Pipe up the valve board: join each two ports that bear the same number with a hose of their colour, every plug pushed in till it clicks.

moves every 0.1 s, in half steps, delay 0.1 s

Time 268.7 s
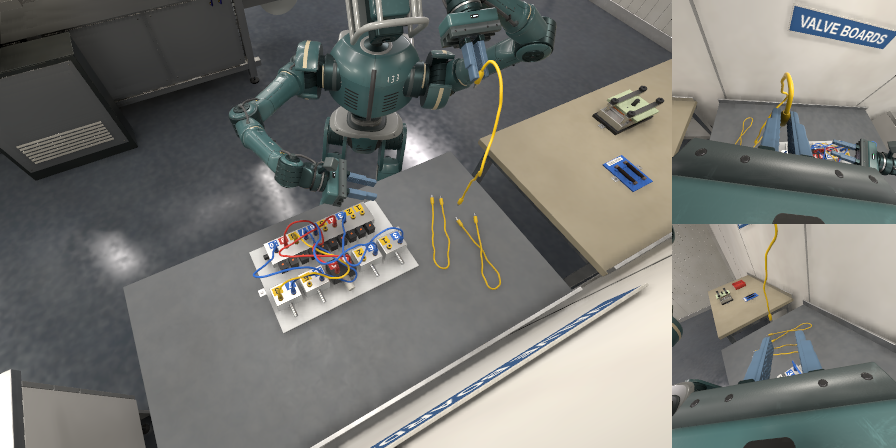C560 R531681375595533498498500400032e438681437 L577618404524550417404500473011e627630459

R607550538500508513500e524480490
R619556545500508513500
R619556545500508513500
R618556543501508515500
R617556542501508515500
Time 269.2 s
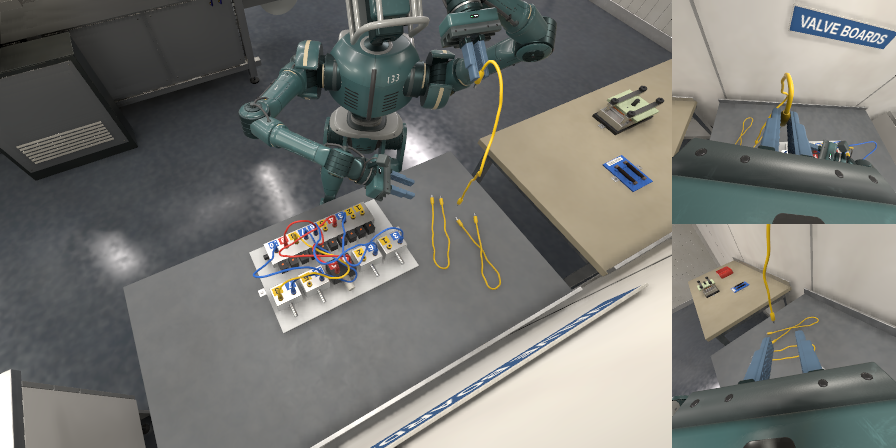C560 R557693385590543493492500400032e445677433 L577618404524550417404500473011e627630459

R618558535500508513500
R612558524500506509500
R589548509501504506500
R564536500
R536520495
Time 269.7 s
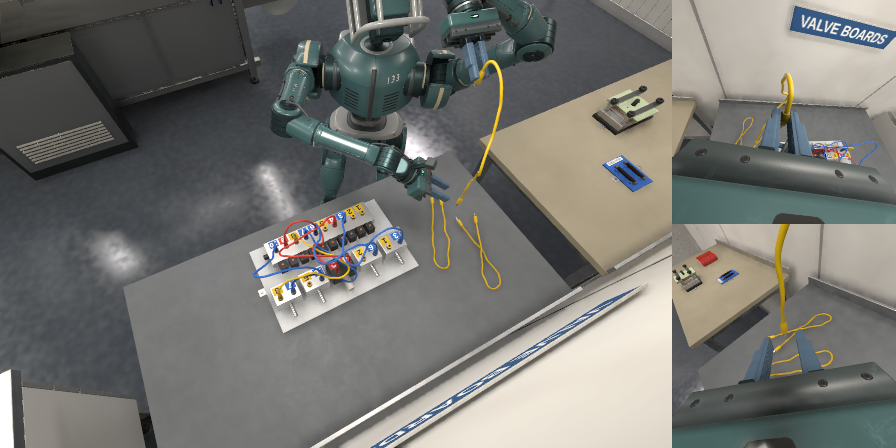C560 R586707392585551489487500401032e471671428 L577618404524550417404500473011e627630459

R517510498
hold
hold
hold
hold
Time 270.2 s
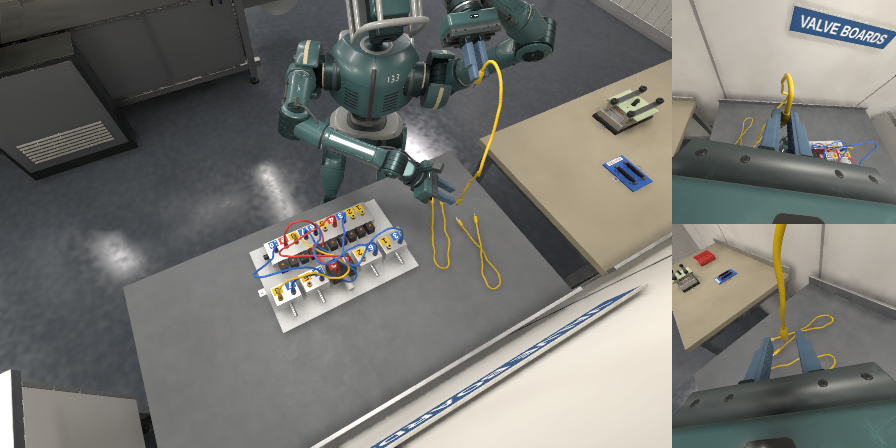C560 R588708391585551489487500401032e473672428 L577618404523550417404500473011e627630459

R511510499501500502500
R522518499500500504500
R530524500
R529520498
R521516498
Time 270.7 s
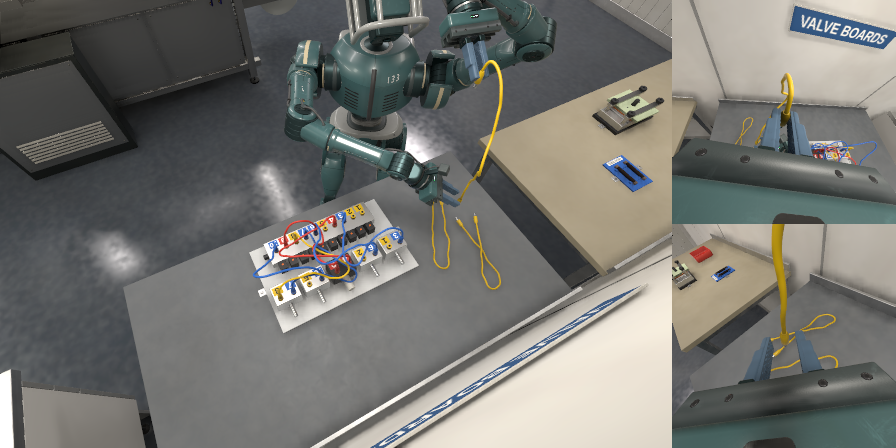C560 R593712391584553489487500401032e477673428 L577618404524550417404499473011e627630459

R514510497
R508504498
hold
hold
hold
R498500501501500502468
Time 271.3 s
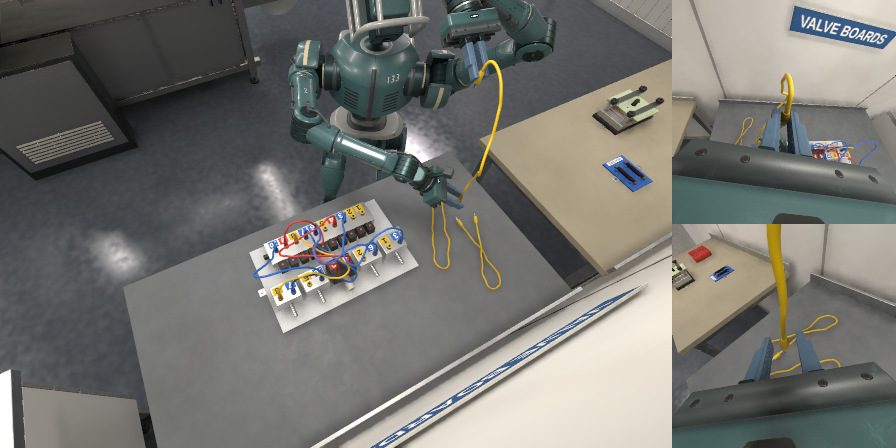C560 R595714391584553489487500401032e481675428 L577618404524550417404500473011e627630459

hold
R500500500500500500500
hold
hold
hold
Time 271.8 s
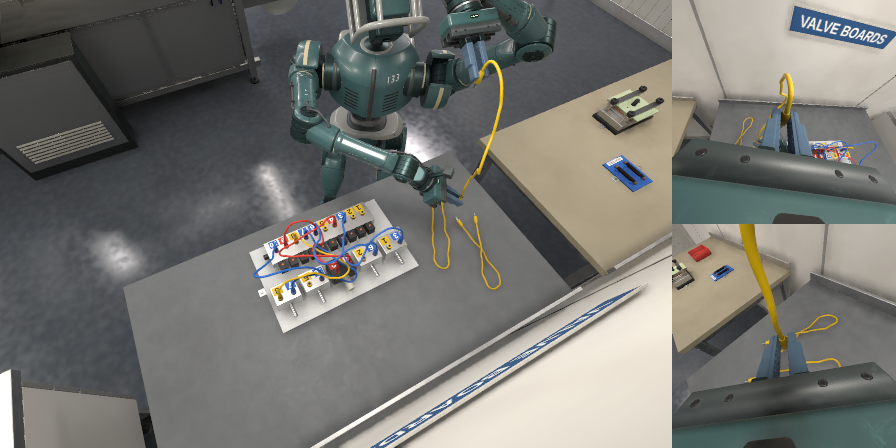C560 R595714391584553489487500401011e481675428 L577618404524550417404500473011e627630459

R495488498500502500500e497480504 L502512495
R486464496500504500500e489466506 L502534487500502500500
R474434494500506500500e476450510 L507562478500506500500
R461406491500508500500 L510588468500510500500
R445396486501512502500 L512604462500512500500
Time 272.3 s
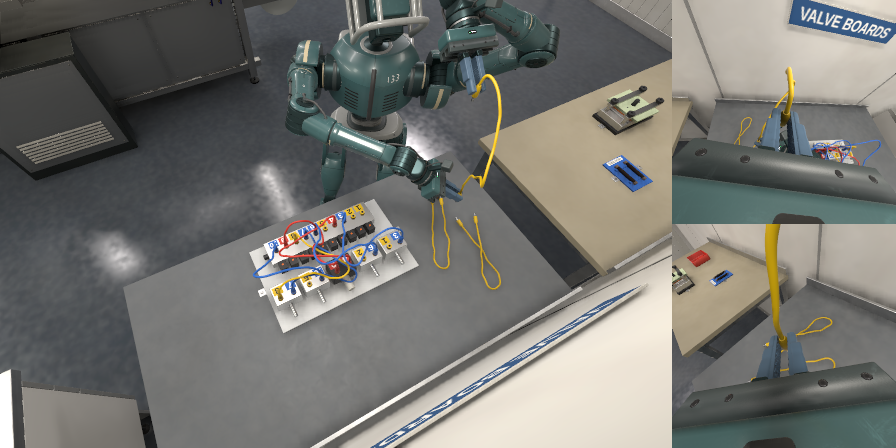C560 R590701390584553485483500401011e477665430 L578630400520550416403500476011e633636456

R426404480501516502500 L511608460500512500500
R405426476500520500500 L511610460500512500500
R389452471500522500500 L511610460500510500500e542558494
R379474469501524502500 L511610460500510500500e538556498
R377490468501526502500 L511608460500512500500e533558498
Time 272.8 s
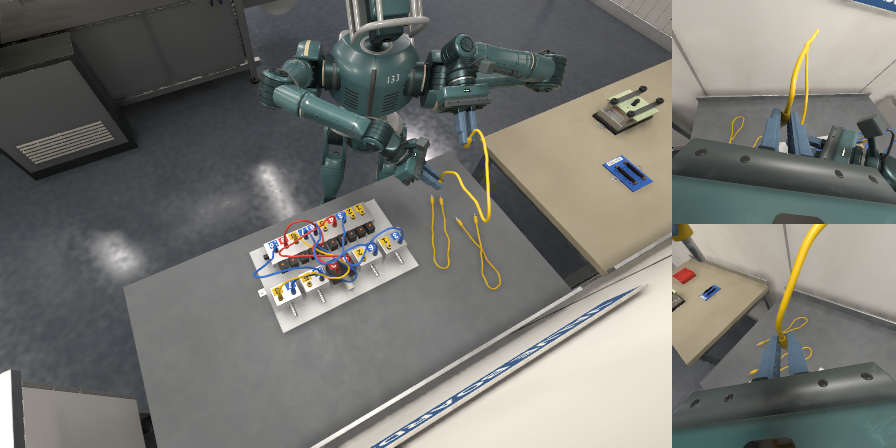C560 R568685384580553473467500405011e462653436 L581656390513549414401500485011e643649453

R376494467501528502500 L511608460500512500500e530560497
R373496466501528502500 L512606462500510500500e527558499
R374496467501526502500 L508588468500508500500e521546500
R374498467501526502500 L507560478500506500500
R374498467501526502500 L503532489500504500500
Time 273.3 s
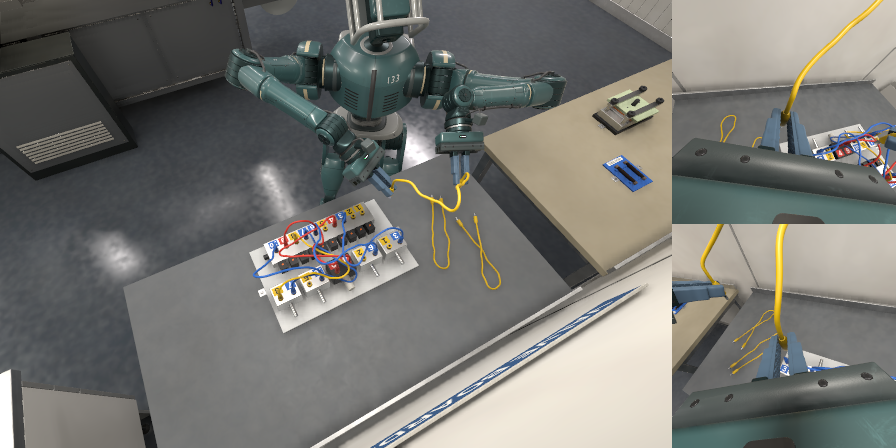C560 R532683374569555453444500417011e438647450 L583683381504549413400500495011e651665453

R375500469501528502500 L501514497
R389522466501526502500e462494536
R415556464501524502500e483498518 L500500500
R455588467501518502500
R500606475501510502500
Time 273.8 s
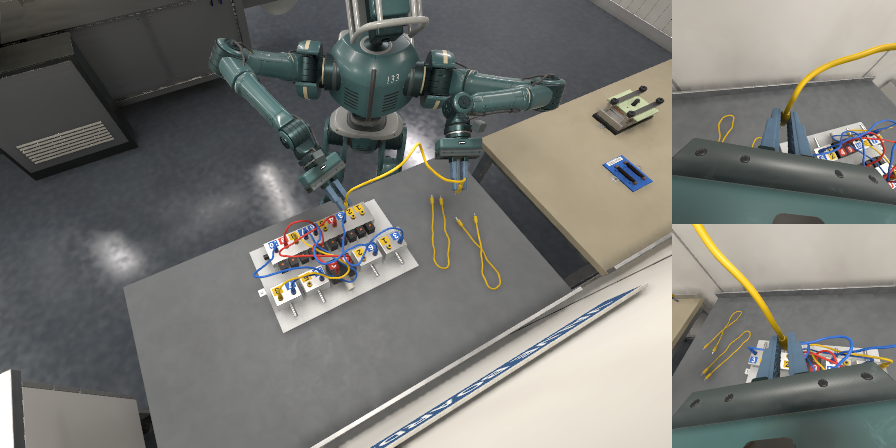C560 R508691367558556440428500431011e429646457 L583685380504549413400500496011e651666453

R534610482
R544610485
R545608487
R545608487
R544604488e583524447
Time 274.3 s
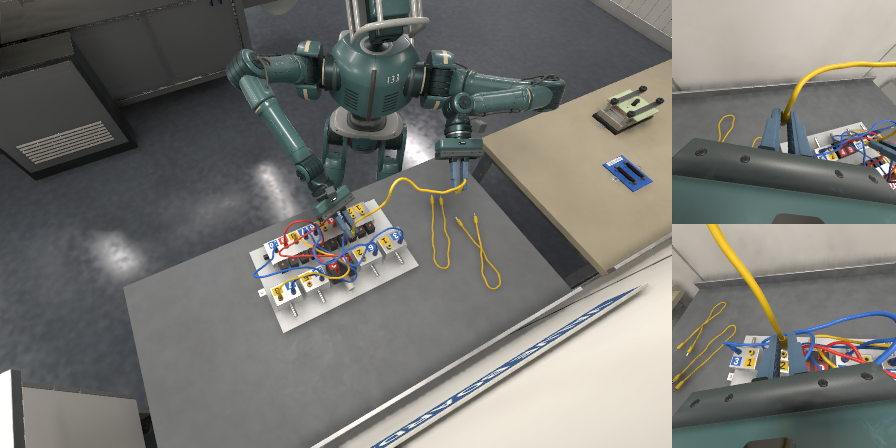C560 R518722362556556440427500432011e448647444 L583685380504550413400500496011e651666453

R541598487e557548449
R531584490e537552460
R523560492e526540472
R513532495e515524485
R506514499e506510494
